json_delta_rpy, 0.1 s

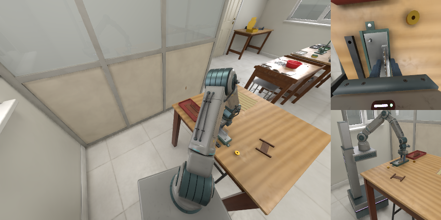R 351 -422 811, 0 1 -100, 20 -98 -1, 28. Base. Camera 1 126 1514, 67 -21 -71, -30 -96 0

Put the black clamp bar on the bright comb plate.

{"arm": {"position": {"x": 0.0, "y": -0.2, "z": 6.9}}}
